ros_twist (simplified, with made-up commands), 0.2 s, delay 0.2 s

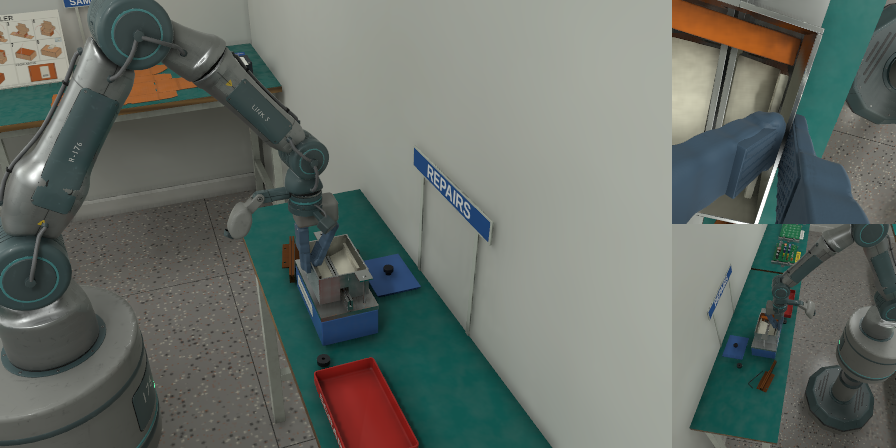R 494 170 136, -1 0 -100, -98 -18 1, 2. Base. Camera 438 -901 898, 9 84 -53, 99 -13 -3

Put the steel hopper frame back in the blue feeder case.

twist: {linear: {x: 0.000, y: 0.000, z: -0.001}, angular: {x: 0.00, y: 0.00, z: 0.00}}
gripper: {position: 0.000}
cmd_vel: {linear: {x: 0.000, y: 0.000}, angular: {z: 0.00}}
